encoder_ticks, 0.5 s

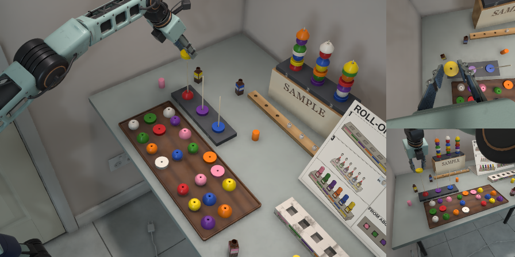R joints -6 64 21 34 -26 55 14, 841 157 232, 49 5 -87, 11 -99 0, 43. Torso joints 373. Camera 197 -749 1091, 39 53 -75, 80 -60 -1
1978,2775,2284,2433,1754,2675,2208,43,373

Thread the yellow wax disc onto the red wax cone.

1980,2784,2274,2469,1750,2634,2220,38,373
